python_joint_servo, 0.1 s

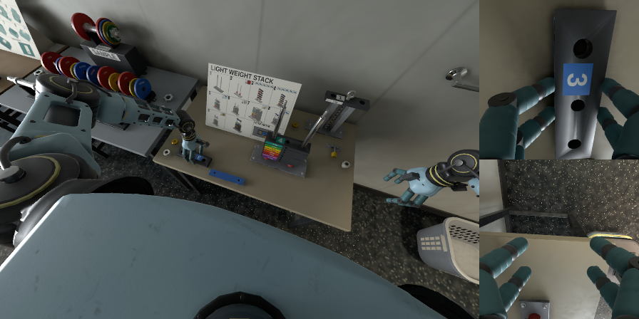R joints 38 72 -52 91 -104 78 11, 444 -439 162, 0 0 -100, -100 -7 0, 64, tips 19 -40 131, 19 40 131, -19 40 131, -19 -41 131. L joints 73 57 -123 86 -95 46 -150, 397 358 17, -7 0 -100, -100 4 7, 44, tips 19 50 131, 19 -10 131, -19 -10 131, -19 50 131. Torso joints 777. Base. Camera 112 21 716, 42 15 -90, 34 -94 0
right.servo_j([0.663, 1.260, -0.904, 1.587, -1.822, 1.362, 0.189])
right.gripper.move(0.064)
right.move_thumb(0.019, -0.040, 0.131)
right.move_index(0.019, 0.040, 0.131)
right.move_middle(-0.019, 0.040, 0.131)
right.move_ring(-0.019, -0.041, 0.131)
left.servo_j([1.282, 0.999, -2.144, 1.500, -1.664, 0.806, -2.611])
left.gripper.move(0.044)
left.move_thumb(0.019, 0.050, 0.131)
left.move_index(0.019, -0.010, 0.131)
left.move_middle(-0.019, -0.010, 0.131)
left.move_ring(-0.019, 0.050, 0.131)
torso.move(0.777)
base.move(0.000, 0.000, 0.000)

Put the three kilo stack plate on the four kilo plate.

right.servo_j([0.660, 1.264, -0.904, 1.590, -1.819, 1.359, 0.189])
right.move_index(0.019, 0.041, 0.131)
right.move_middle(-0.019, 0.041, 0.131)
right.move_ring(-0.019, -0.040, 0.131)
left.servo_j([1.335, 1.051, -2.140, 1.573, -1.680, 0.856, -2.588])
left.gripper.move(0.028)
left.move_thumb(0.019, 0.012, 0.126)
left.move_index(0.019, 0.030, 0.098)
left.move_middle(-0.019, 0.030, 0.097)
left.move_ring(-0.019, -0.005, 0.118)
